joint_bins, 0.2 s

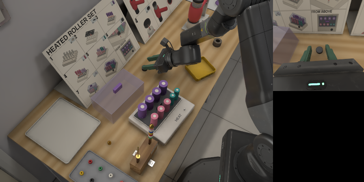R joints 51 57 87 103 33 46, 535 -375 52, 79 -13 -60, -16 -99 0, 44. Torso joints 468. Base. Camera 382 358 943, 15 -53 -83, -96 -27 0

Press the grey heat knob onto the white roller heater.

128 130 127 129 128 127 103 128 128 128 128
